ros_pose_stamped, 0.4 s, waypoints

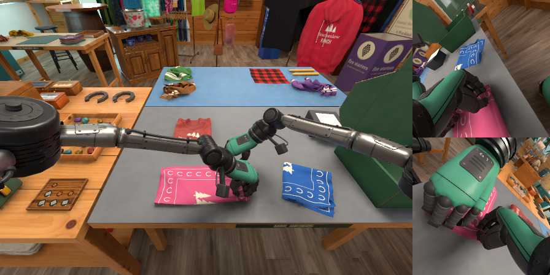R 534 -102 14, -1 3 -100, -11 99 3, 0, tips 16 44 120, 20 59 124, 4 60 124, -12 59 122, -28 61 109. L 428 -113 16, 0 -2 -100, -11 99 -2, 13, tips 15 -32 125, 21 -60 126, 4 -60 125, -12 -58 122, -28 -59 109. Base. Head 0 35. Camera 137 1 513, 74 0 -67, 0 -100 0
right_pose: {position: {x: 0.5344, y: -0.1016, z: 0.0138}, orientation: {x: 0.056, y: -0.998, z: -0.014, w: 0.004}}
right_gripper: {position: 0.0003}
right_thumb: {thumb_x: 0.0163, thumb_y: 0.0439, thumb_z: 0.1202}
right_index: {index_x: 0.0205, index_y: 0.0586, index_z: 0.1237}
right_middle: {middle_x: 0.0039, middle_y: 0.0597, middle_z: 0.1240}
right_ring: {ring_x: -0.0123, ring_y: 0.0590, ring_z: 0.1216}
right_little: {little_x: -0.0280, little_y: 0.0608, little_z: 0.1089}
left_pose: {position: {x: 0.4280, y: -0.1133, z: 0.0158}, orientation: {x: 0.056, y: -0.998, z: 0.010, w: 0.000}}
left_gripper: {position: 0.0130}
left_thumb: {thumb_x: 0.0150, thumb_y: -0.0319, thumb_z: 0.1248}
left_index: {index_x: 0.0209, index_y: -0.0598, index_z: 0.1255}
left_middle: {middle_x: 0.0042, middle_y: -0.0601, middle_z: 0.1250}
left_ring: {ring_x: -0.0125, ring_y: -0.0576, ring_z: 0.1216}
left_little: {little_x: -0.0278, little_y: -0.0592, little_z: 0.1092}
base: {forward: 0.0000, left: 0.0000, turn_left: 0.000}
head: {pan: 0.001, tilt: 0.619}

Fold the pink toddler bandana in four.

right_pose: {position: {x: 0.5345, y: -0.1017, z: 0.0123}, orientation: {x: 0.053, y: -0.998, z: -0.013, w: -0.001}}
right_gripper: {position: 0.0000}
right_thumb: {thumb_x: 0.0172, thumb_y: 0.0511, thumb_z: 0.1173}
right_index: {index_x: 0.0205, index_y: 0.0516, index_z: 0.1217}
right_middle: {middle_x: 0.0039, middle_y: 0.0557, middle_z: 0.1230}
right_ring: {ring_x: -0.0123, ring_y: 0.0566, ring_z: 0.1216}
right_little: {little_x: -0.0270, little_y: 0.0579, little_z: 0.1089}
left_pose: {position: {x: 0.4278, y: -0.1131, z: 0.0139}, orientation: {x: 0.051, y: -0.999, z: 0.011, w: -0.004}}
left_gripper: {position: 0.0000}
left_thumb: {thumb_x: 0.0147, thumb_y: -0.0363, thumb_z: 0.1243}
left_index: {index_x: 0.0210, index_y: -0.0515, index_z: 0.1251}
left_middle: {middle_x: 0.0043, middle_y: -0.0528, middle_z: 0.1252}
left_ring: {ring_x: -0.0125, ring_y: -0.0495, ring_z: 0.1217}
left_little: {little_x: -0.0280, little_y: -0.0511, little_z: 0.1093}
base: {forward: 0.0001, left: 0.0000, turn_left: 0.000}
